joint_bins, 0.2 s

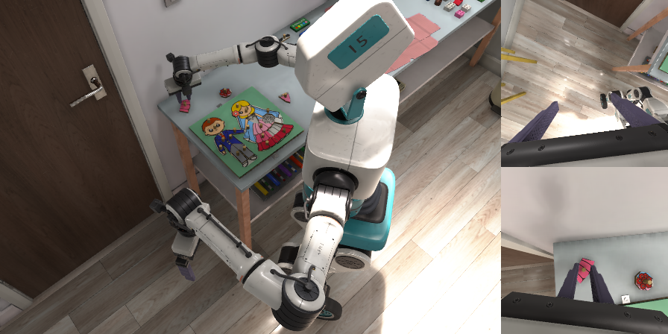R joints 82 15 -92 38 -111 76 -105, 691 -264 52, 23 -25 -94, -74 -68 0, 27. L joints -3 112 16 113 116 -92 27, 349 404 267, 0 0 -100, 0 -100 0, 128. Torso joints 308. Base. Camera 84 754 1304, 17 -52 -84, -96 -28 -2

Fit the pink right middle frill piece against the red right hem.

126 127 128 126 128 126 128 54 128 128 128 128 128 128 128 255 128 128 128 128
